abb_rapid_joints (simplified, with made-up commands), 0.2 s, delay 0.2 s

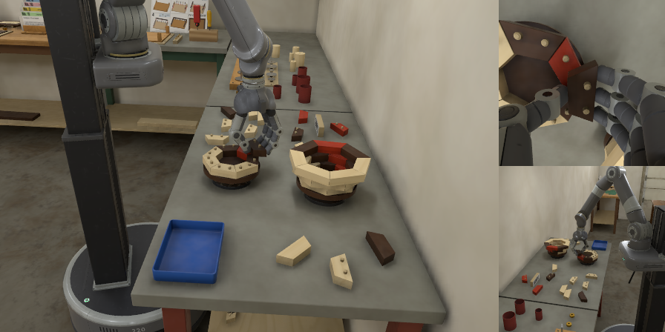R joints 61 33 18 118 -24 32 -49, 405 -336 101, 6 -1 -100, 99 16 6, 28, tips 0 -27 175, 30 23 178, 0 24 178, -30 25 178. Torso joints 865. Base. Camera 153 -1326 610, 20 85 -49, 98 -22 3
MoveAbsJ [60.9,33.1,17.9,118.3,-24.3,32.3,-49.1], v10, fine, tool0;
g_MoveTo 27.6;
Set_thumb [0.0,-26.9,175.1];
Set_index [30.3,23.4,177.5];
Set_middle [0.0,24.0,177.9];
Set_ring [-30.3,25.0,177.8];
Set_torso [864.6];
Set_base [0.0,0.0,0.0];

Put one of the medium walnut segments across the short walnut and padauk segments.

MoveAbsJ [60.3,34.6,17.2,118.0,-24.5,31.0,-48.3], v30, fine, tool0;
g_MoveTo 13.0;
Set_thumb [0.0,-0.8,164.1];
Set_index [30.3,9.6,172.8];
Set_middle [0.0,8.6,172.7];
Set_ring [-30.3,10.7,173.0];
